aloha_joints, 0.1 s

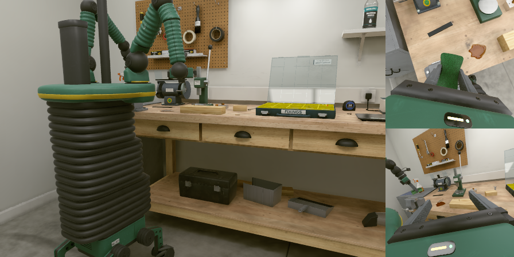R joints 98 31 2 139 52 92 7, 252 -340 892, 85 52 -7, 52 -85 2, 110. L joints -8 2 -8 131 11 25 145, 458 179 844, 38 -7 -92, -41 -90 -10, 48. Torso joints 706. Base. Camera -1010 -1220 879, 82 54 -17, 54 -84 -1
[-0.140, 0.035, -0.145, 2.280, 0.186, 0.443, 2.535, 0.43, 1.709, 0.533, 0.028, 2.429, 0.908, 1.599, 0.130, 1.00, 0.706, 0.000, 0.000, 0.000]

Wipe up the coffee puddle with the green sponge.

[-0.137, 0.033, -0.147, 2.282, 0.192, 0.442, 2.526, 0.42, 1.710, 0.530, 0.027, 2.434, 0.907, 1.599, 0.127, 1.00, 0.706, -0.009, -0.061, -0.017]
